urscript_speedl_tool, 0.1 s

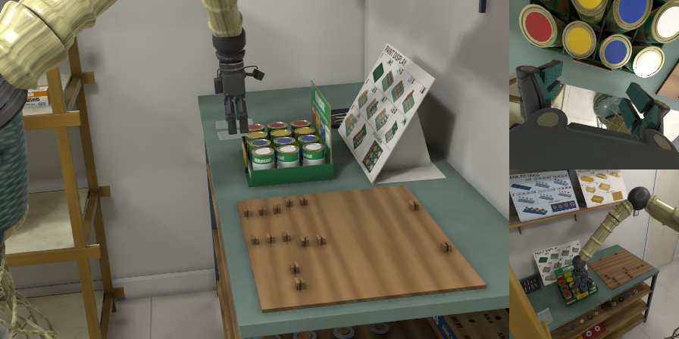R -78 595 1800, 2 100 0, 10 0 -100, 102. Base. Camera 1574, -2 37 93, 100 5 0

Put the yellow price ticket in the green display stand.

speedl(in_tool([0.003, 0.121, -0.127, 0.00, 0.00, 0.00]), a=5)
rq_move(22)
set_base([0.000, 0.000, 0.00])
